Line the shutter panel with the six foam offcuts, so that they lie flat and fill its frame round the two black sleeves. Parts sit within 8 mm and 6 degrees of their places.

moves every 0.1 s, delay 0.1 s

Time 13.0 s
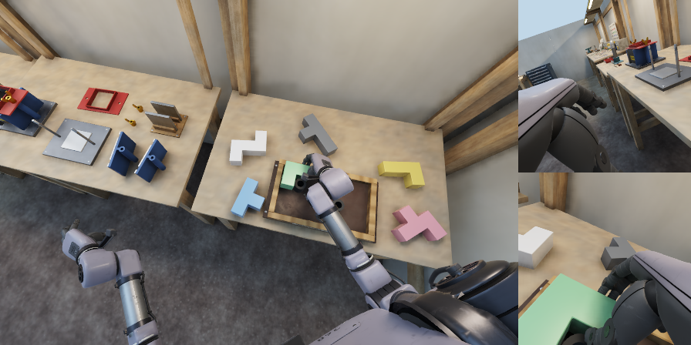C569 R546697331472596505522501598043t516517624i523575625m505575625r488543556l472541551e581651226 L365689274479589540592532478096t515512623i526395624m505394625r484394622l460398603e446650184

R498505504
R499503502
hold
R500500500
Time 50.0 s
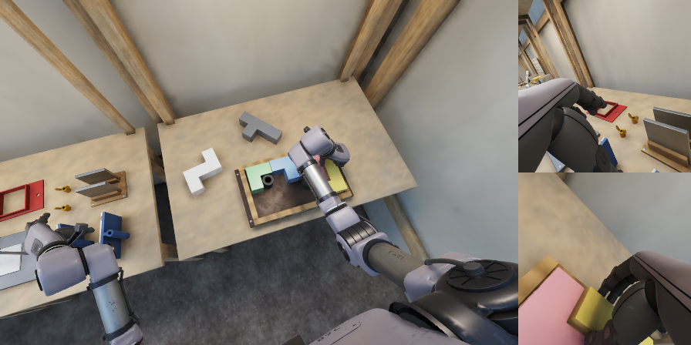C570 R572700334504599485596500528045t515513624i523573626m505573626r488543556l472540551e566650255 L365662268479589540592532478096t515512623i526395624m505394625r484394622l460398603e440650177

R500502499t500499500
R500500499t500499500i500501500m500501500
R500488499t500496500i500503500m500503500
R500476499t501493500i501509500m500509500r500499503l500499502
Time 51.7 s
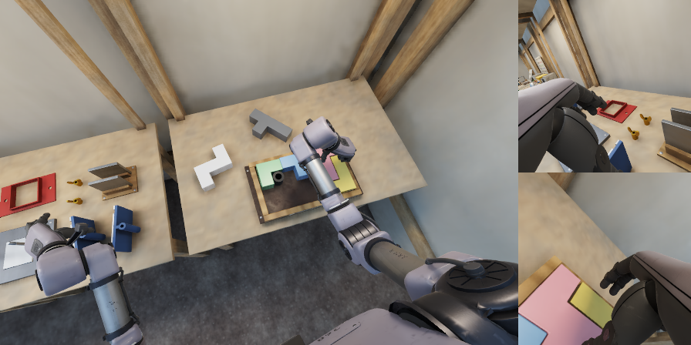C568 R566687338505599485596500529072t515503624i524590626m505590626r489540566l473538559e562649260 L359661269478589540593532479096t515512623i526395624m505394625r484394622l460398603e436649179

B506561516
B506566517
B506568518
B506570518
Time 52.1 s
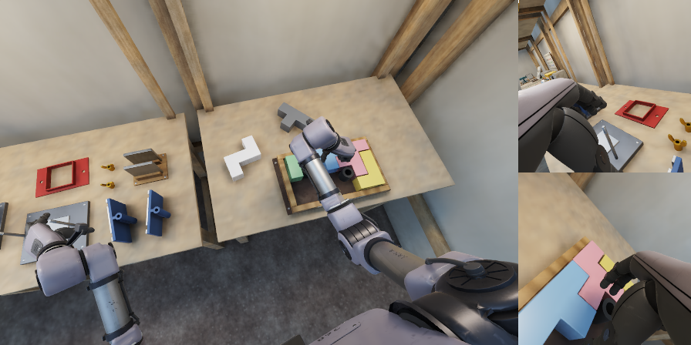C569 R562686330505599485596500530072t515503624i524590626m505590626r489540566l473538559e559648252 L356660261478589540593532480096t515512623i526395624m505394625r484394622l460398603e433648170

B506570519
B506571519
B506567518
B506562516
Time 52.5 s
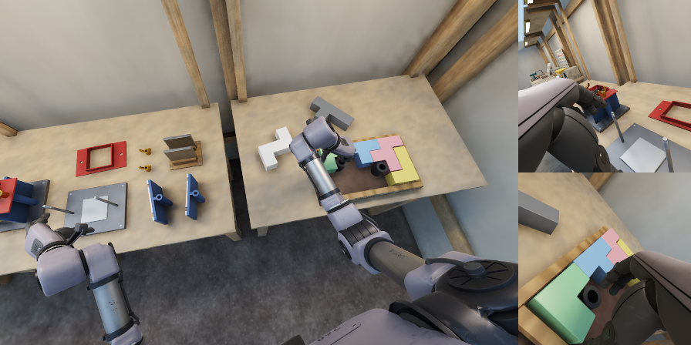C568 R561688338505599485596500529072t515503624i524590626m505590626r489540566l473538559e558649259 L355661269479589540592532479096t515512623i526395624m505394625r484394622l460398603e431649179

B505555514
B504547512
B503538510
B503529508
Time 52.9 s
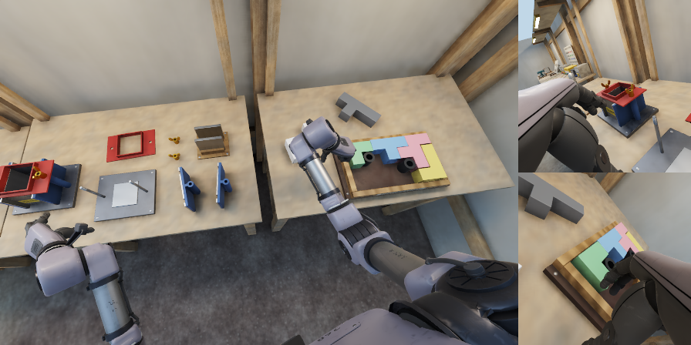C569 R569687340505599485596500529072t515503624i524590626m505590626r489540566l473538559e565649261 L363661270478589540593532479096t515512623i526395624m505394625r484394622l460398603e439649180

B502519505
hold
hold
hold
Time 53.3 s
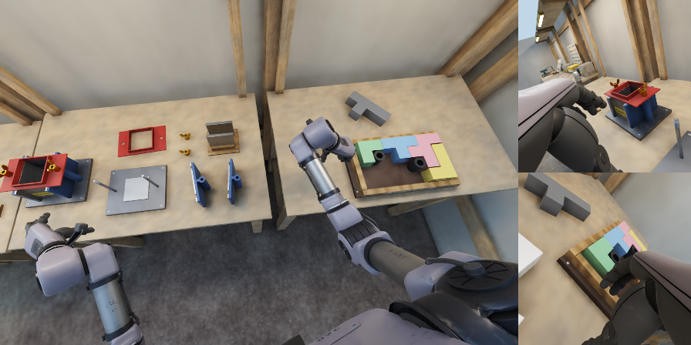C568 R573687341505599485596500527072t515503624i524590626m505590626r489540566l473538559e567648262 L365660276479589540592532477096t515512623i526395624m505394625r484394622l460398603e440648184

hold
hold
hold
hold
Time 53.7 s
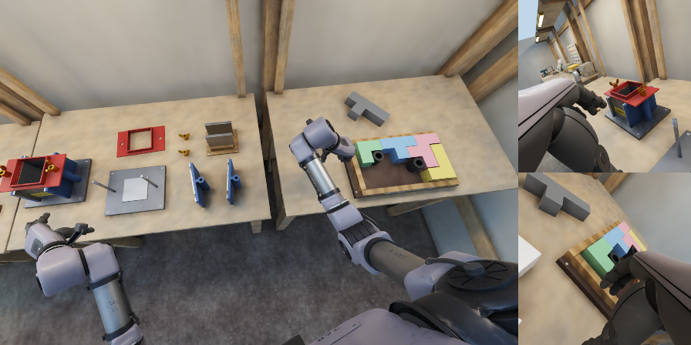C568 R572687341505599485596500527072t515503624i524590626m505590626r489540566l473538559e567648262 L365660276479589540592532477096t515512623i526395624m505394625r484394622l460398603e439648184

R493499505504500501500
R487499510509500503500
R483499512513500504500
R483499512516499505500
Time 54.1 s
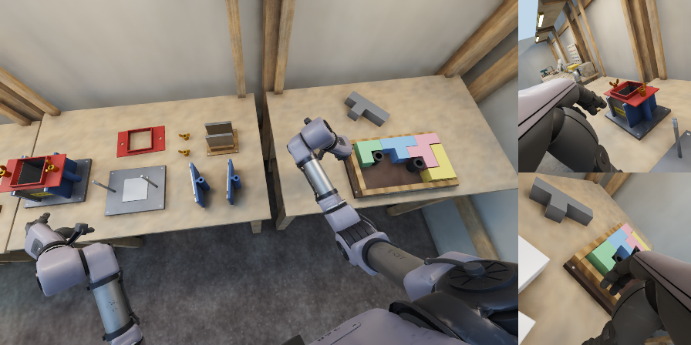C568 R568686345501600496596500527072t515503624i524590626m505590626r489540566l473538559e565649261 L365660276479589540592532477096t515512623i526395624m505394625r484394622l460398603e439648184

R482500512518499505500
R482501512519499506500
R483502513518500506500
R484503513518500505500
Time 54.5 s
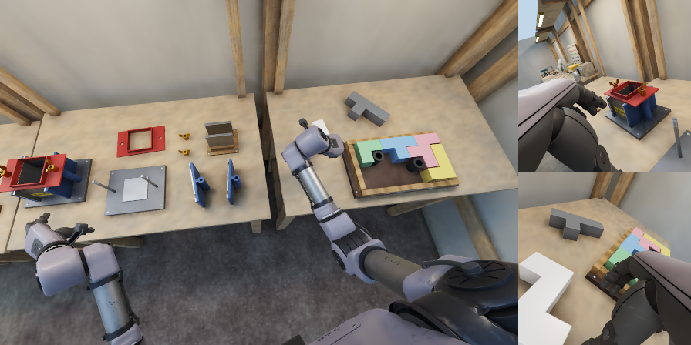C568 R560686351494598521596500528072t515503624i524590626m505590626r489540566l473538559e562650255 L365660276479589540592532477096t515512623i526395624m505394625r484394622l460398603e440648184

R484507512518500505500
R483510511519499506500
R486514509518499506500
R489516507517499505500
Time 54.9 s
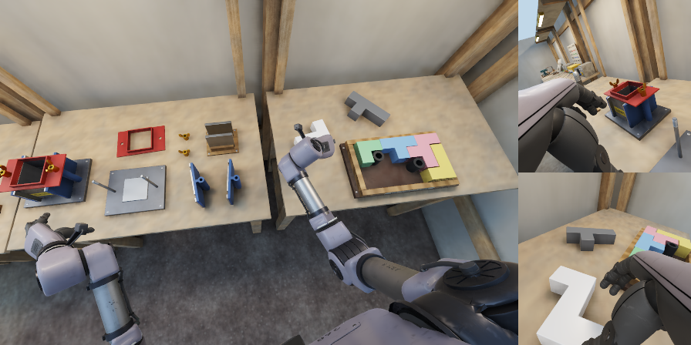C568 R554690356487588545596500529072t515503624i524590626m505590626r489540566l473538559e560651250 L365660276479589540592532477096t515512623i526395624m505394625r484394622l460398603e440648184

R493517504515500505500
R496517502512500504500
R498517500508500503500
R499515500504499502500
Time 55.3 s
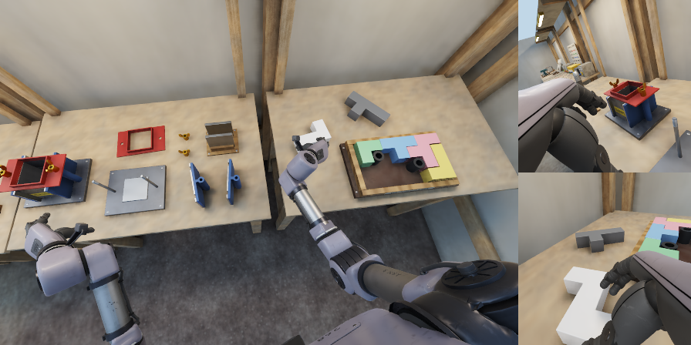C568 R551696358482579559596500529072t515503624i524590626m505590626r489540566l473538559e561651246 L365660276479589540592532477096t515512623i526395624m505394625r484394622l460398603e440648184

R500509500
hold
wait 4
R501499501
hold
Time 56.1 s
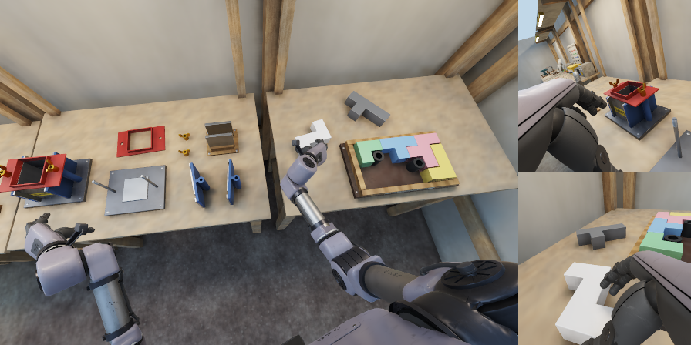C568 R551699358481578560595500530072t515503624i524590626m505590626r489540566l473538559e562652246 L365660276479589540592532477096t515512623i526395624m505394625r484394622l460398603e439648184

hold
hold
R500514500500501499500t500502500i500499500m500498500
R500526499t500505500i500496500m500495500
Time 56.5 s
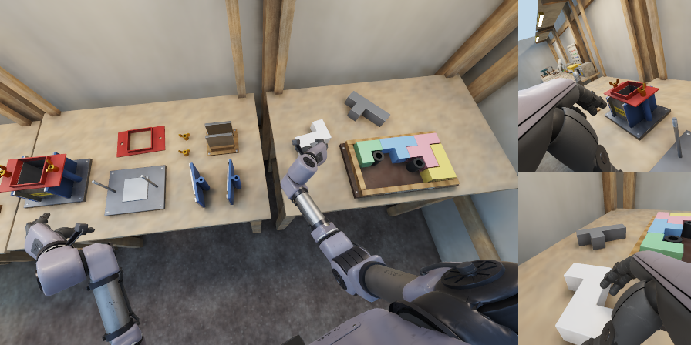C568 R552700358482578560596500529071t515503624i524590626m505590626r489540566l473538559e561651246 L365660276479589540592532477096t515512623i526395624m505394625r484394622l460398603e439648184

R500527499
R501519499t500505500i500496500m500495500
R501510500t500504500i500496500m500495500
Rt500504500i500496500m500494500
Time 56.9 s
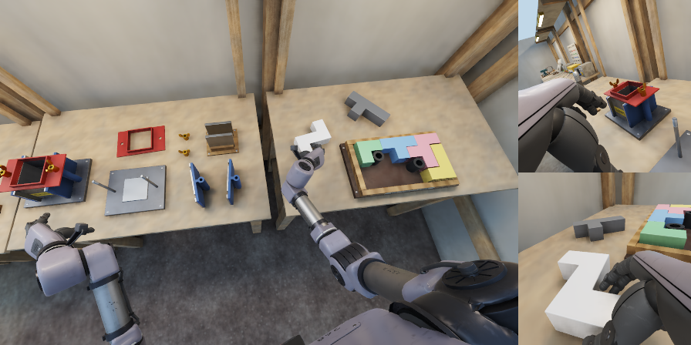C568 R552709358482578560596499529059t515509624i524585626m505583626r489540566l473538559e561651248 L365660276479589540592532477096t515512623i526395624m505394625r484394622l460398603e440648184

Rt500504500i500496500m500494500
Rt500504500i500495500m500494500
Rt500504500i500495500m500494500
Rt500504500i500495500m500494500
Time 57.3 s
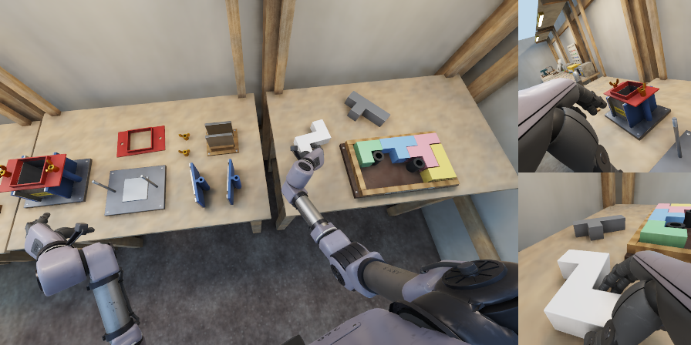C568 R552709358482578560596500529048t515514624i523579626m505576626r489540566l473538559e561651248 L365660276479589540592532477096t515512623i526395624m505394625r484394622l460398603e440648184

Rt500499500i500495500m500499499
Ri499495500
R500499500i499494500
R500494500t500501500i500499500
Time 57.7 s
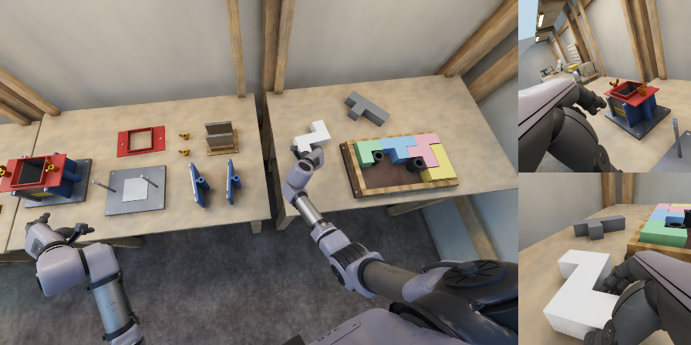C568 R552708358482578560596500529047t515512624i523573626m505575625r489540566l473538559e561651248 L365660276479589540592532477096t515512623i526395624m505394625r484394622l460398603e439648184

R500487500t500507500i500499500m500498500r500500499
R499479500t501512499i500497499m500496499r500500497l500500498
R500474500t501513499i500494499m500495499
R502467499m500494499r500500497l500500497
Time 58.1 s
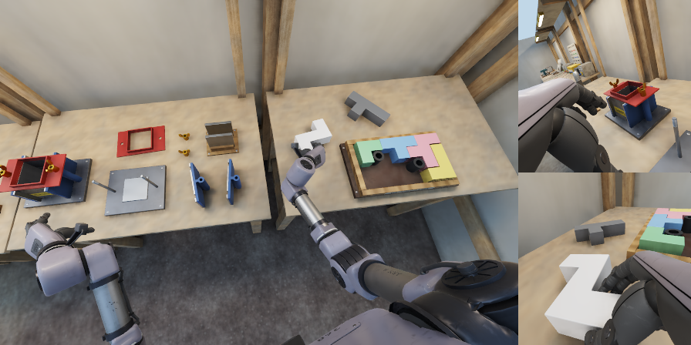C568 R552701358482578560596500529044t515515624i523574626m505574625r489540564l473538558e561651246 L365660276479589540592532477096t515512623i526395624m505394625r484394622l460398603e439648184

R506462497t501512499i499492499m500493499r500500497
R518464490501502500500l500500498
R532471482501503500500t501512498r500500497l500500498
R542482476500504500500
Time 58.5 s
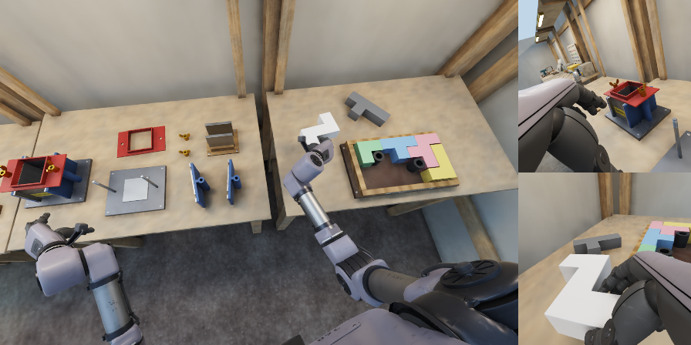C568 R559687354483578561596500527043t515514625i523573626m505573625r489540560l473538555e568652241 L365660276479589540592532477096t515512623i526395624m505394625r484394622l460398603e439648184

R546490474500504500500t501513498r500501497l500501498
R548496472500504500500
R549499472500504499500r500501498l500501498
R549500472500504499500
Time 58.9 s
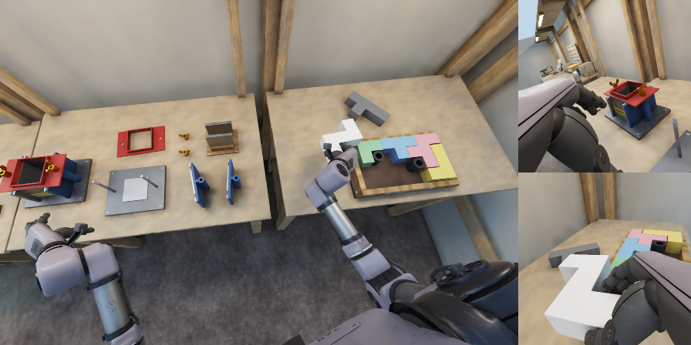C568 R578684343486578562598500522043t515515624i523573626m505573625r488541557l473539553e587649231 L365660276479589540592532477096t515512623i526395624m505394625r484394622l460398603e439648184

R548501473500504500500
R547501473500504500500r500501499l500501498
R546501474500504500500
R542501476500504500500
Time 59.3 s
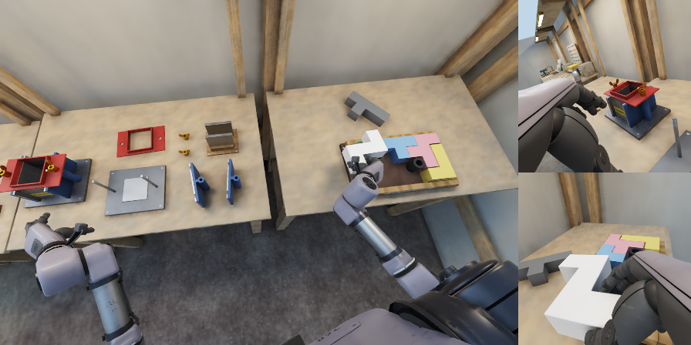C568 R598684332490578562599500516043t515515624i523573626m505573625r488542556l472540551e610638224 L365660276479589540592532477096t515512623i526395624m505394625r484394622l460398603e439648184

R538503479500503500500
R530505483500502500500
R524507487500502500500
R515508491
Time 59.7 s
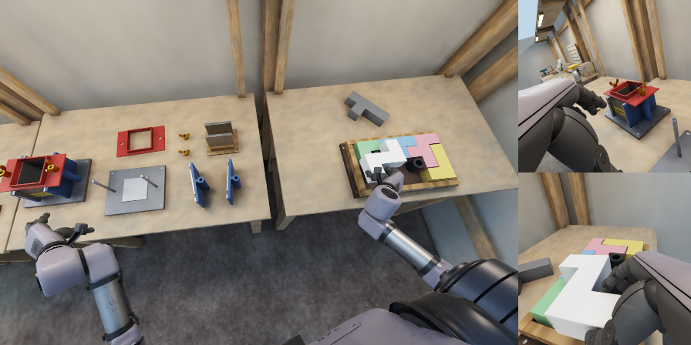C568 R611686324492577563599500513043t515515624i523573626m505573625r488542556l472540551e624626222 L365660276479589540592532477096t515512623i526395624m505394625r484394622l460398603e439648184

R509509495
R503506498
hold
hold
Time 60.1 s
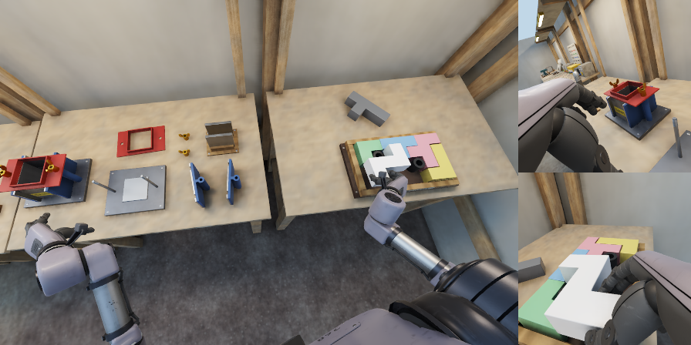C568 R613688323492577563599500512043t515515624i523573626m505573625r488542556l472540551e625625221 L365660276479589540592532477096t515512623i526395624m505394625r484394622l460398603e439648184

hold
R502502500505500499500
R504505500509500499500
R503508498507500500500
R501508499503500500500
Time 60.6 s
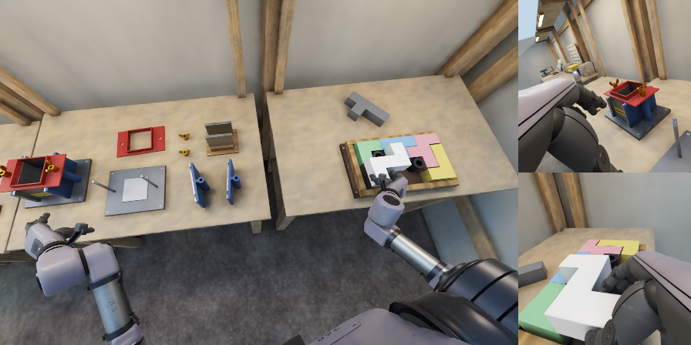C568 R614690323493573568599498512043t515515624i523573626m505573625r488542556l472540551e623627219 L365660276479589540592532477096t515512623i526395624m505394625r484394622l460398603e440648184

R500508500
R500511500
R500513501
R501515503
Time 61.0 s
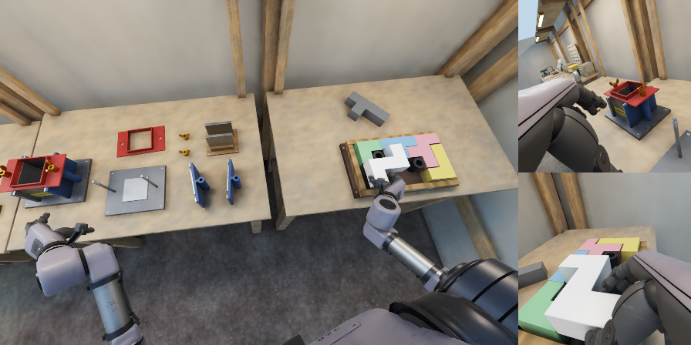C568 R614694323493572569599498512043t515515624i523573626m505573625r488542556l472540551e620629218 L365660276479589540592532477096t515512623i526395624m505394625r484394622l460398603e440648184

R501515503
R500514501
R500513500
R499512500
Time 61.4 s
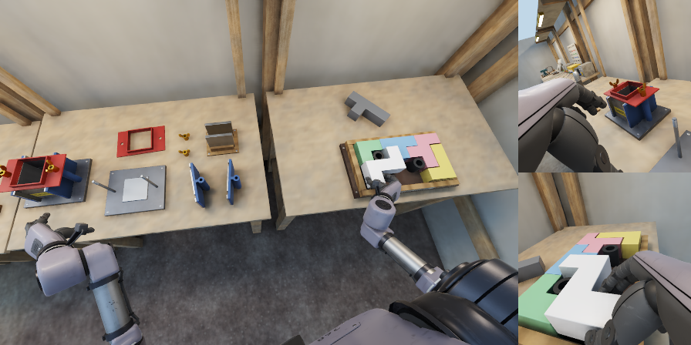C568 R614700324493572569599498512043t515515624i523573626m505573625r488542556l472540551e617633219 L365660276479589540592532477096t515512623i526395624m505394625r484394622l460398603e440648184

R498510499500501500500
R498508499
hold
R500502500
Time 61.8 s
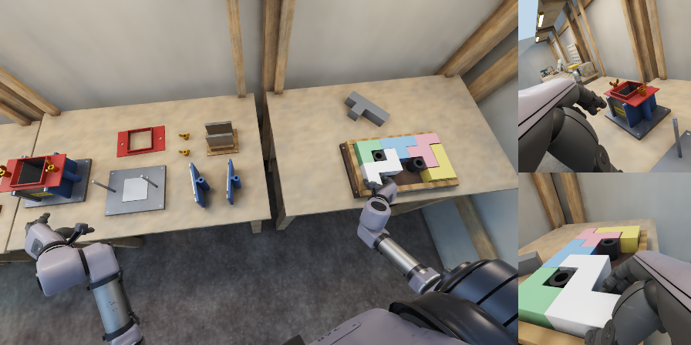C568 R614704323493572569599498511043t515515624i523573626m505573625r488542556l472540551e614635219 L365660276479589540592532477096t515512623i526395624m505394625r484394622l460398603e440648184

hold
hold
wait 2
R500501500t500509499i500495499m500495499r500501500
Rt500503500i500498500m500498500
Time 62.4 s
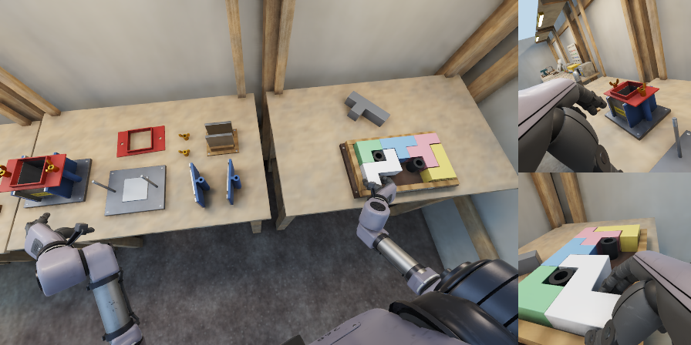C568 R614704323493572569599498511043t515515624i523573626m505573625r488542556l472540551e614635219 L365660276479589540592532477096t515512623i526395624m505394625r484394622l460398603e439648184

Rt500499500i500501500m500501500r500499500
Rr500499500
Ri500501500m500501500
R500498500t500499500i500501500m500501500
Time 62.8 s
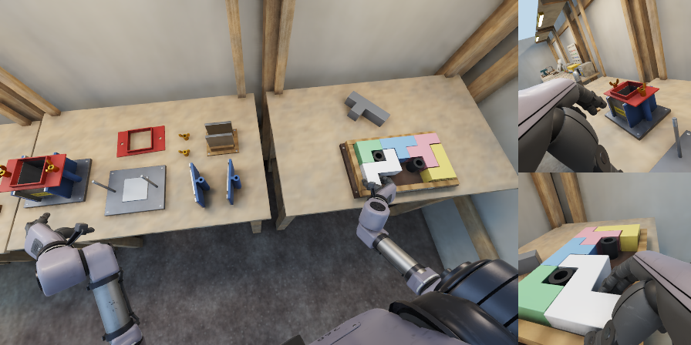C568 R614704323493572569599498511046t515513624i523574626m505574626r488542556l472540551e613635219 L365660276479589540592532477096t515512623i526395624m505394625r484394622l460398603e439648184

R500488500t500497500i500503500m500503500
R500476500t500494500i501508500m500508500r500499503l500499503
R500468500t500492500i501511500m500511500r500499505l500499504
R500466500t500491500i501512500m500512500r500499507l500499504
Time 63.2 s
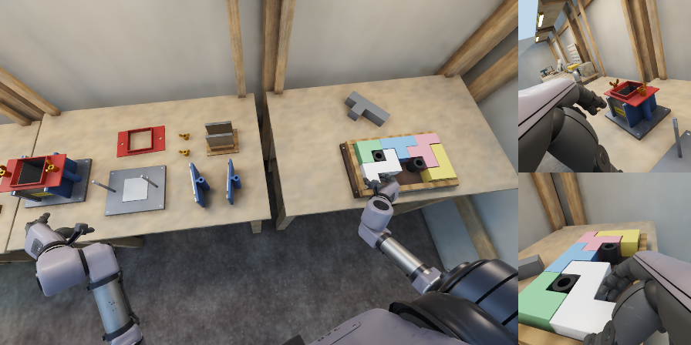C568 R614696323493572569599498511060t515507624i524582626m505582626r488541559l473539553e619631219 L365660276479589540592532477096t515512623i526395624m505394625r484394622l460398603e439648184

R500471501r500499506l500499505
R500477501t500498500i500504499r500499505l500499504
R500488500t500501500m500502500l500499504
hold
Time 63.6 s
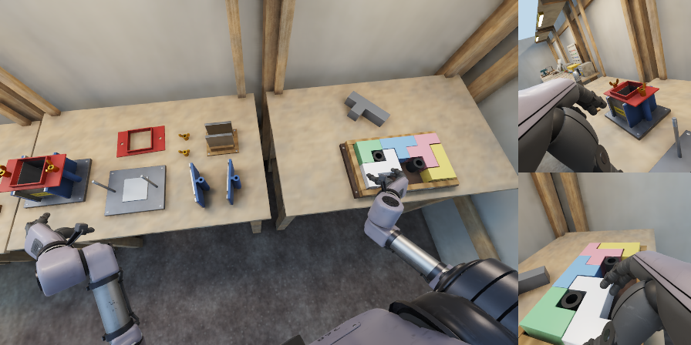C568 R614686324493572569599498512072t515502624i524590625m505590626r489540565l473538558e625625220 L365660276479589540592532477096t515512623i526395624m505394625r484394622l460398603e439648184

hold
R500500500
B500499501
B505492506
B513480516
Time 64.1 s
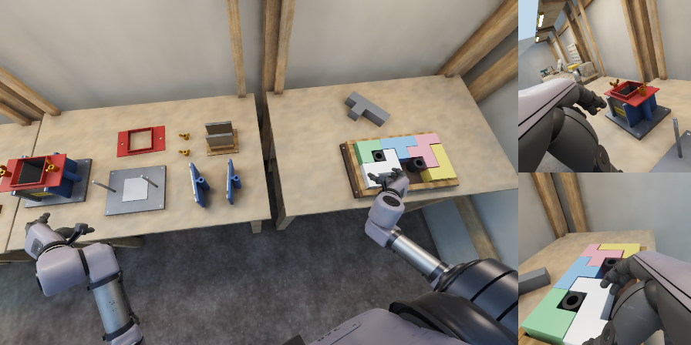C568 R613687324493572569599498512072t515503624i524590625m505590626r489540566l473538560e625625221 L365660275479589540592532478096t515512623i526395624m505394625r484394622l460398603e440648184

B523467528
B530458537
B533454541
B532455539
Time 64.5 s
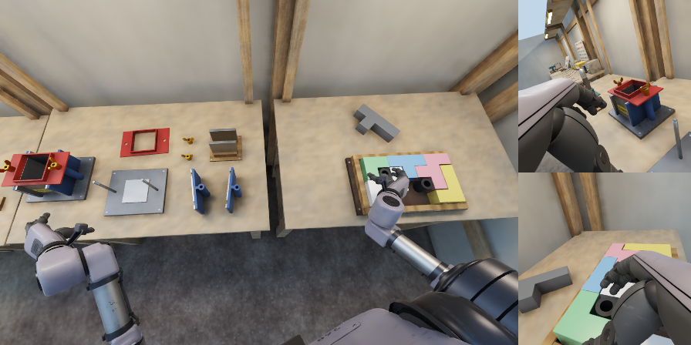C569 R612687328491572569599498515072t515503624i524590625m505590626r489540566l473538560e626626224 L365661272478589540593532480096t515512623i526395624m505394625r484394622l460398603e442649182

B528460535
B521471526
B510486513
hold
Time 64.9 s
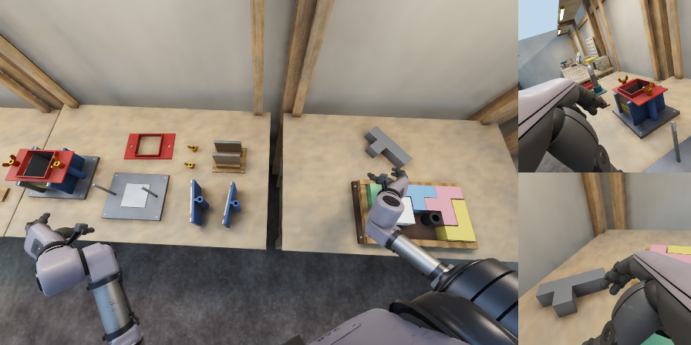C569 R611688322493572569599498513072t515503624i524590625m505590626r489540566l473538560e623627218 L363662271479589540592532479096t515512623i526395624m505394625r484394622l460398603e438650179

hold
hold
hold
hold
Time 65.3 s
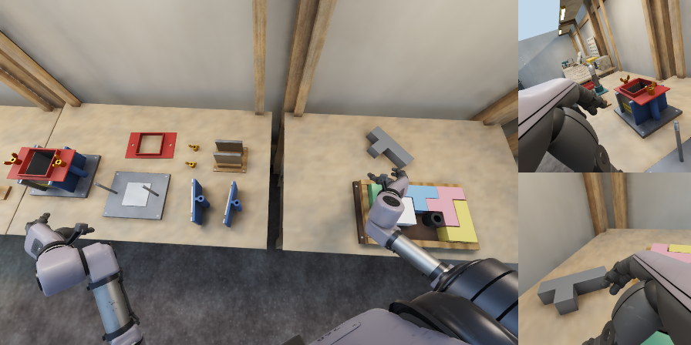C568 R612688324493572569599498512072t515503624i524590625m505590626r489540566l473538560e623627220 L363662276479589540592532478096t515512623i526395624m505394625r484394622l460398603e438650184

hold
R507498509497498500500
R515497519493495499500
R520496526490493498500
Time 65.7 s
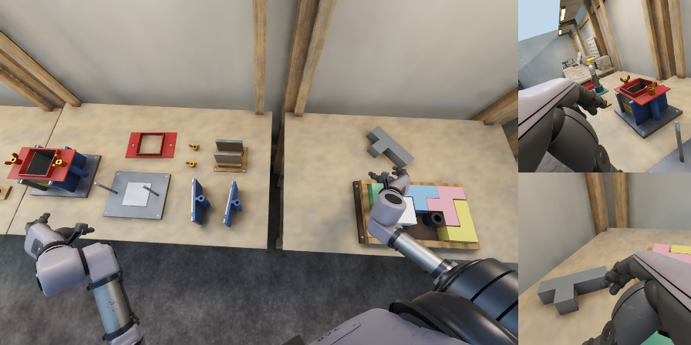C569 R615688328491575566599498515072t515503624i524590625m505590626r489540566l473538560e628624225 L363662276479589540592532478096t515512623i526395624m505394625r484394622l460398603e438650184

R521497527487491498500
R520498527485490497500
R521497528485490496500
R520498528485490496500
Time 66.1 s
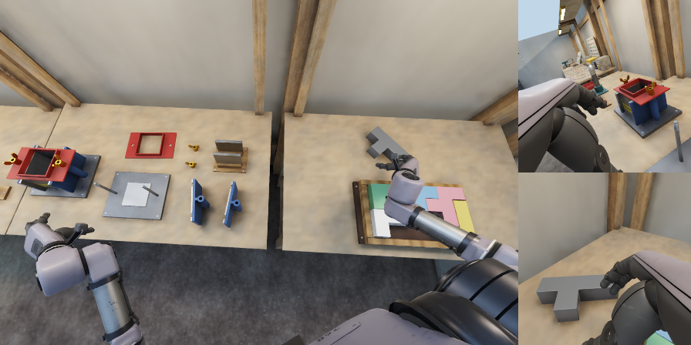C568 R623687338487586549596499528072t515503624i524590625m505590626r489540566l473538560e637612241 L363662276479589540592532478096t515512623i526395624m505394625r484394622l460398603e438650184

R520498528485489495500
R520499528485489494500
R520500527486490494500
R520502527486490493500
